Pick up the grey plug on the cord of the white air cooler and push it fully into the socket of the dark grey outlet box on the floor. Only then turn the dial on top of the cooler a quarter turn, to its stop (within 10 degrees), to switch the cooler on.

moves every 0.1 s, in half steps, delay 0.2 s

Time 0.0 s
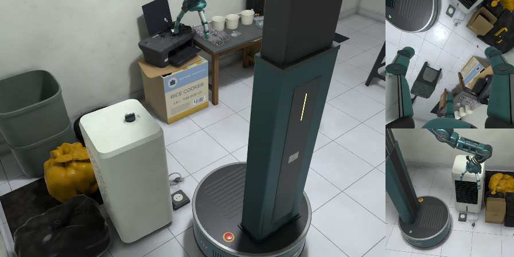C540 R499662613500600500444500583148t500416653i573542653m427542653e516579572

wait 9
R498500499499498502500
R494498498493488506500t500505500i496498500m504498500
R490498493487474510500t500508500i494496500m506496500
R482494490484460517500t500511500i490494500m510494500
R478494486483450525500t500507502i490494503m510494503
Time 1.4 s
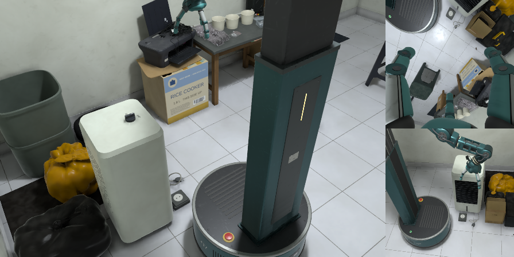C540 R498661612497600497439501579146t500419653i571541653m429541653e516578573

R476494485486446529500t500498500i500500499m500500499
R476494485489446530500t500501499i498499499m502499499
R475496483498446530500t500507498i495497498m505497498
R477494484503444529500t500511499i491495499m509495499
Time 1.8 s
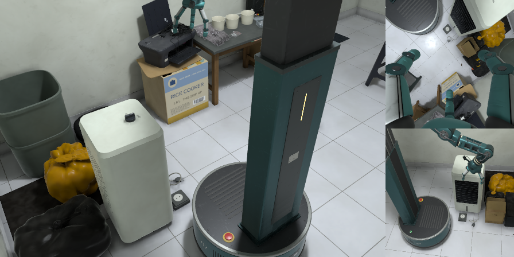C540 R493660609483597483415495553130t500425654i563536654m437536654e514575575

R477496484504442526500t500510500i496498500m504498500
R475494487505440524500t500503500i495497500m505497500
R475496487504440521500t500506500i495497500m505497500
R478496486506440518500t500503501i486492500m514492500
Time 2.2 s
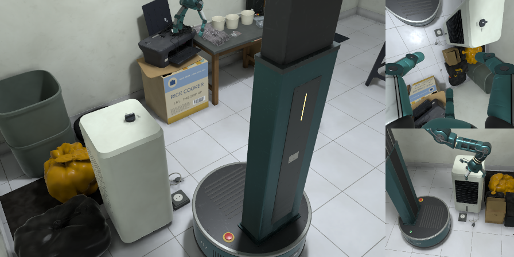C540 R488659606473593475404477515112t500436652i556532652m444532652e516583568

R479496487505438515500t500498500i499499500m501499500
R478496486506438511500t500501500i497498500m503498500
R477494488507438509500t500507500i499499500m501499500
R478494486508438508500t500508500i489493499m511493499
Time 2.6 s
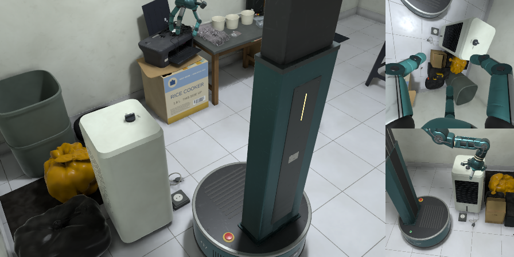C540 R483658603475591466411465472099t500437653i548528653m452528653e516586563

R479494489508438506500t500520499i472484495m528484495
R479496487509438504500t500502500i498499500m502499500
R479496487507438503500t500502500i503502501m497502501
R479496487509438499500t500503500i507504502m493504502
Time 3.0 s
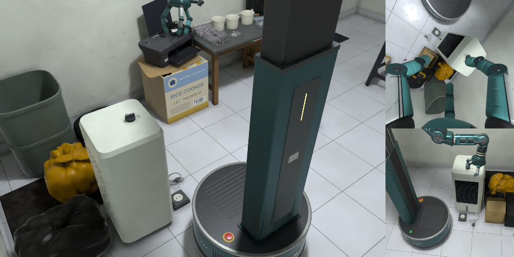C540 R479657600488592462434464434066t500452652i533519651m467519651e513588558

R479496489510438498500
R478496486510438496500t500502500i497499500m503499500
R478494486509438493500t500504500i497498500m503498500
R478496486509438493500t500505499i495497499m505497499
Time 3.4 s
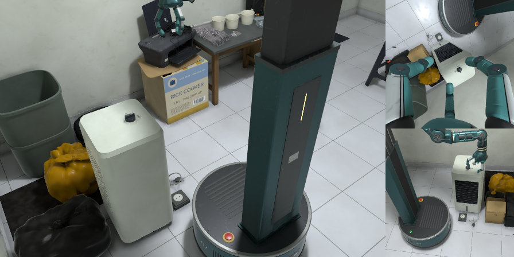C540 R475656598505594467470469410073t500455652i539522652m461522652e511590553

R480496485510438491500t500518496i480488494m520488494
R480496485511440489500t500503500i497498500m503498500
R480496485510440487500t500503501i498499501m502499501
R482498486511442485500t500502501i498499501m502499501
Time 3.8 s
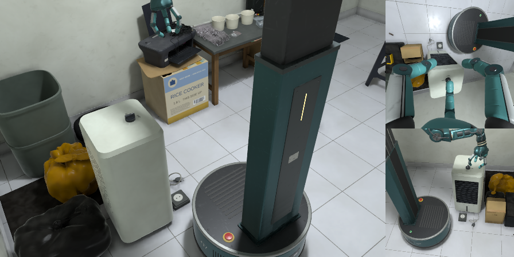C540 R471655595523595480511477403049t500465651i527516650m473516650e510592547

R485498489510452487500t500514496i483490494m517490494
R488498493508466492500t500502501i500500501m500500501
R495498496503482497500t500498501
R499500497501494498500
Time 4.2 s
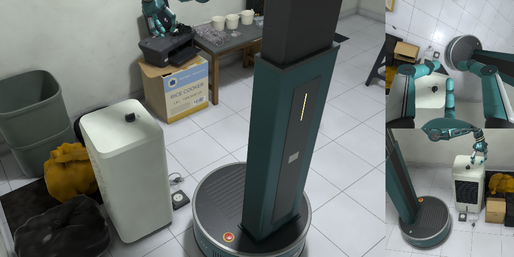C540 R467654593537593499545481413033t500472650i520512649m480512649e509594541

hold
hold
hold
R500504500
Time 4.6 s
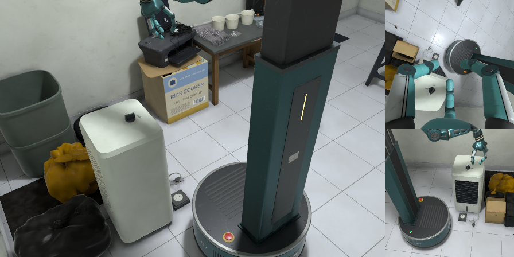C540 R467654593538593501549481415049t500467652i528516653m472516653e509594540

R502512501e500512500
R502522501e502526501
R500532500e500536500
R500538500e500540500
R500546500e500542500
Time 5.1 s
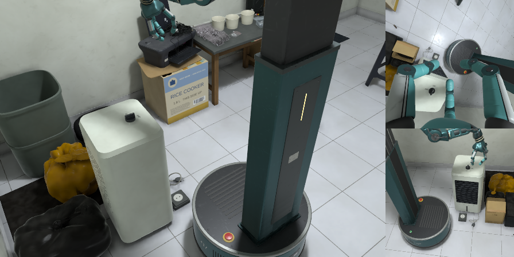C540 R467658593538593501549481415049t500467652i529517653m471517653e509599540

R500554500e500542500
R500552500e500542500
R500544500e500542500
R500542500e500542500
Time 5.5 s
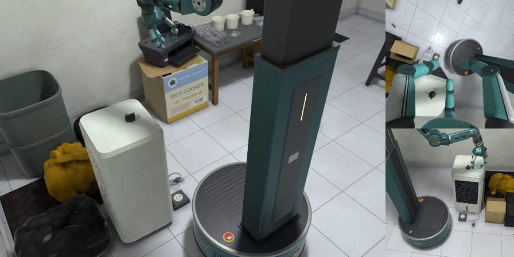C540 R467667593538593501549481415049t500467652i529517653m471517653e509605540

R500540500e500542500
R500540500e500542500
R500538500e500542500
R500542500e500542500
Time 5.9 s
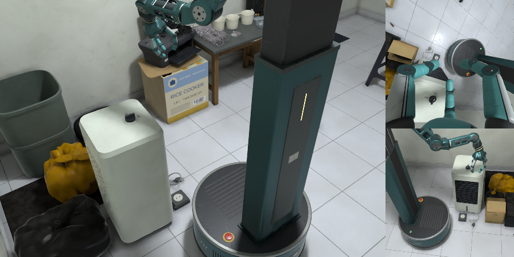C540 R467676593538593501549481415049t500467652i529517653m471517653e509614540

R500542500e500542500
R500540500e500542500
R500542500e500542500
R500542500e500542500
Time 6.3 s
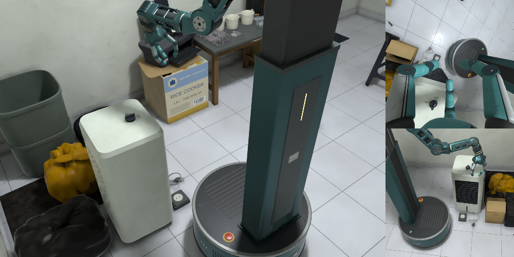C540 R467685593538593501549481415049t500467652i529517653m471517653e509623540

R500540500e500542500
R500542500e500542500
R500542500e500542500
R500542500e500542500
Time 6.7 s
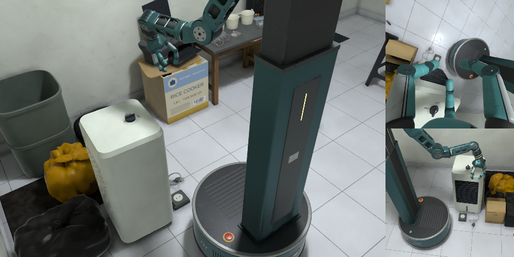C540 R467693593538593501549481415049t500467652i529517653m471517653e509632540

R500542500e500542500
R500542500e500542500
R500540500e500542500
R500540500e500542500
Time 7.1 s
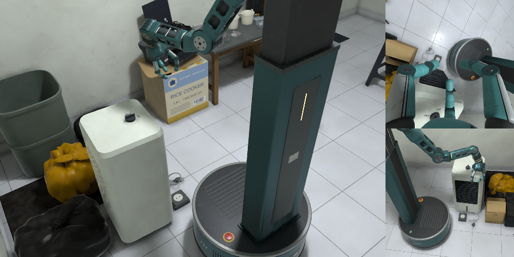C540 R467702593538593501549481415049t500467652i529517653m471517653e509640540

R500540500e500542500
R500542500e500542500
R500542500e500542500
R500540500e500542500
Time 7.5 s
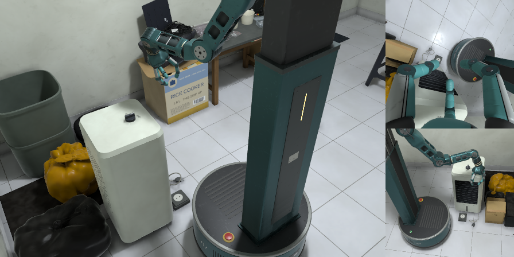C540 R467712593538593501549481415049t500467652i529517653m471517653e509651540

R500534500e500542500
R500526500e502540501
R500518500e500528500
hold
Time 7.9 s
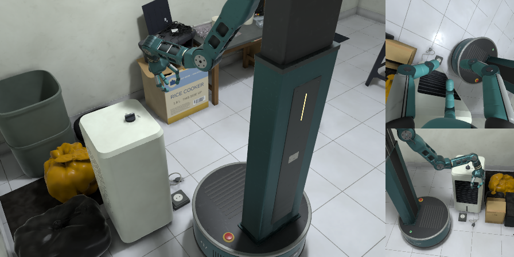C540 R467720593538593501549481415049t500467652i529517653m471517653e509660540

hold
hold
hold
hold
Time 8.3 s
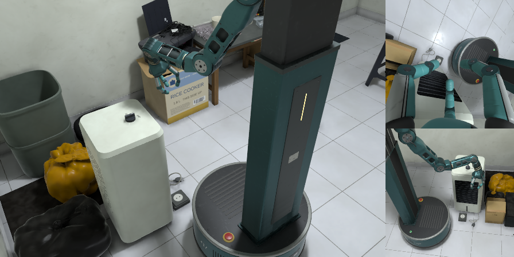C540 R467721593538593501549481415049t500467652i529517653m471517653e509661540

R500506500
R500512500e500512500
R500522500e500524500
R500532500e500534500
R500538500e500538500
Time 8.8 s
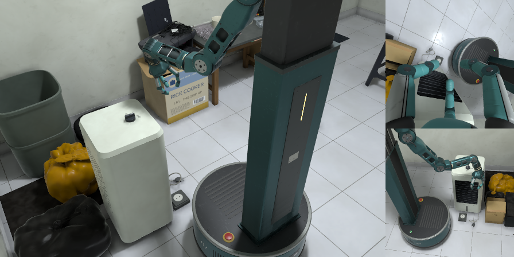C540 R467722593538593501549481415049t500467652i529517653m471517653e509662540

R500546500e500542500
R500554500e500544500
R500552500e500544500
R500548500e500544500
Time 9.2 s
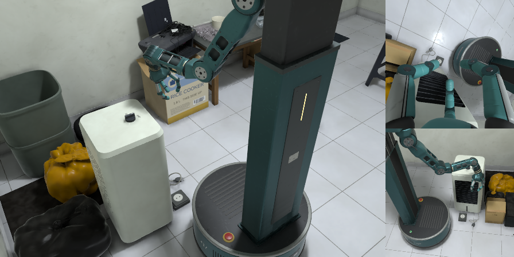C540 R467730593538593501549481415049t500467652i529517653m471517653e509670540

R500544500e500544500
R500544500e500544500
R500542500e500544500
R500542500e500544500
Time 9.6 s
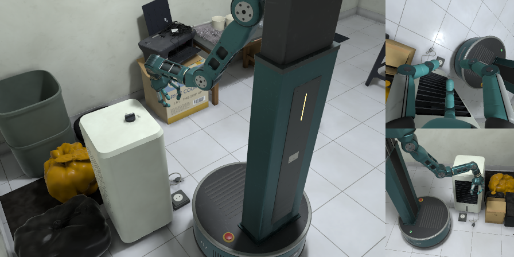C540 R467741593538593501549481415049t500467652i529517653m471517653e509679540

R500544500e500544500
R500542500e502544501
R500544500e500544500
R500542500e500544500
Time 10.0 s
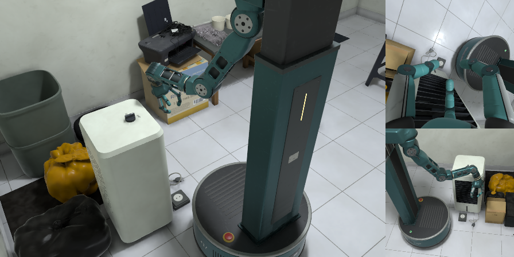C540 R467750593538593501549481415049t500467652i529517653m471517653e509688540

R500544500e500544500
R500544500e500544500
R500544500e500544500
R500544500e500544500
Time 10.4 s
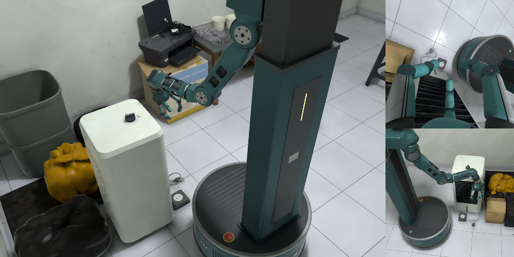C540 R467759593538593501549481415049t500467652i529517653m471517653e509697540

R500542500e500544500
R500546500e500544500
R500544500e500544500
R502544501e502544501
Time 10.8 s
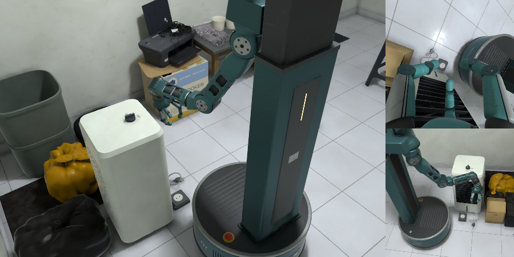C540 R467768593538593501549481415049t500467652i529517653m471517653e509707540

R500540500e502544501
R500544500e500544500
R500544500e500544500
R500542500e500544500
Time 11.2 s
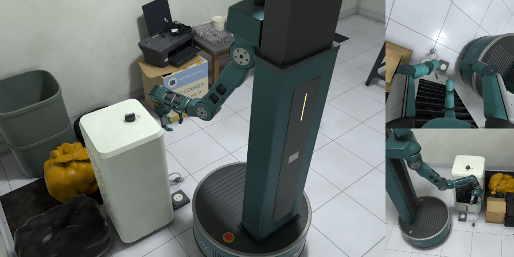C540 R467778593538593501549481415049t500467652i529517653m471517653e509716540

R500534500e500544500
R500526500e500540500
R500518500e500526500
hold
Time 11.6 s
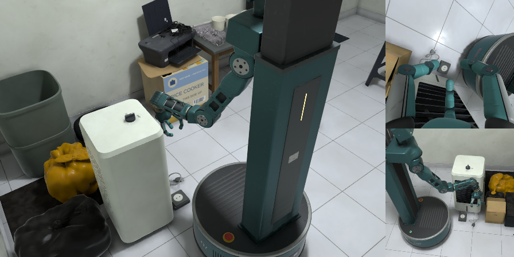C540 R467786593538593501549481415049t500467652i529517653m471517653e509725540

hold
hold
hold
hold
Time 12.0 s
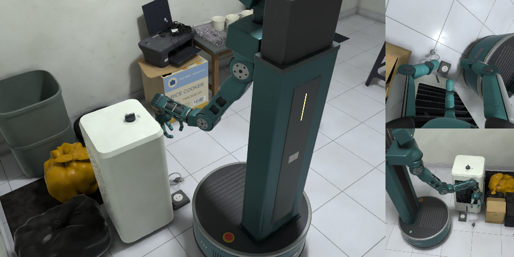C540 R467788593538593501549481415049t500467652i529517653m471517653e509729540

R500506500
R500512500e500512500
R500522500e500524500
R500530500e500534500
R500538500e500540500
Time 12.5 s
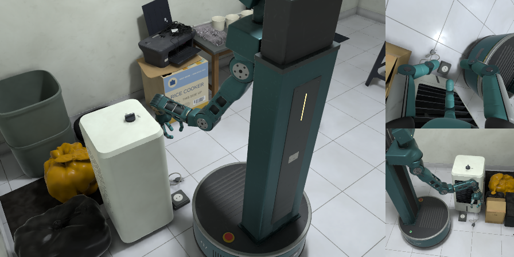C540 R467789593538593501549481415049t500467652i529517653m471517653e509729540

R500546500e500544500
R500554500e500544500
R500556500e500544500
R500552500e500544500
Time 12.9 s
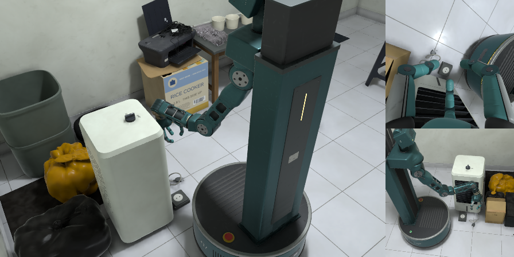C540 R467797593538593501549481415049t500467652i529517653m471517653e509737540

R500546500e500544500
R500544500e500544500
R500540500e502544501
R500542500e502544501
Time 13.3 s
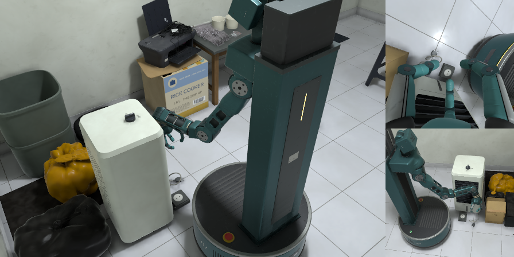C540 R467808593538593501549481415049t500467652i529517653m471517653e509746540

R500544500e500544500
R500544500e500544500
R500544500e500544500
R500542500e502544501
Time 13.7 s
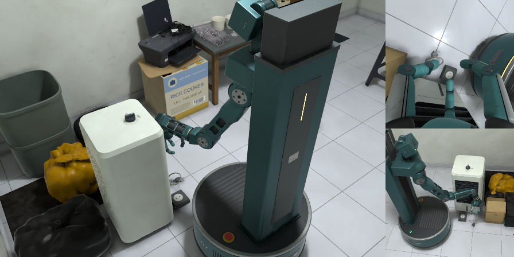C540 R467817593538593501549481415049t500467652i529517653m471517653e509755540

R500544500e500544500
R500544500e500544500
R500542500e500544500
R500542500e500544500
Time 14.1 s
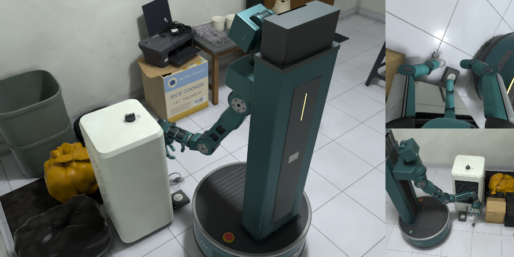C540 R467827593538593501549481415049t500467652i529517653m471517653e509765540

R500544500e500544500
R500544500e500544500
R500544500e500544500
R500544500e500544500
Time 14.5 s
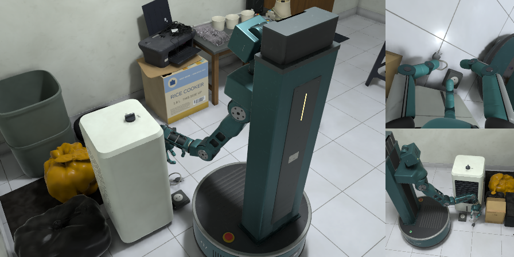C540 R467836593538593501549481415049t500467652i529517653m471517653e509774540

R500542500e500544500
R500544500e500544500
R500544500e500544500
R500542500e502544501
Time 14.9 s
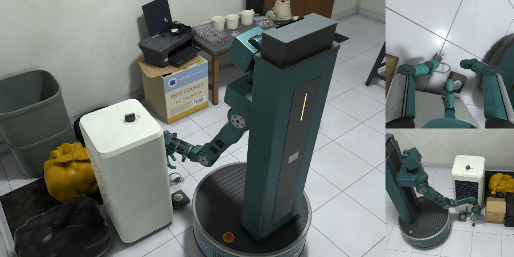C540 R467845593538593501549481415049t500467652i529517653m471517653e509783540

R500534500e503544499
R500526500e503540499
R500518500e500526500
hold
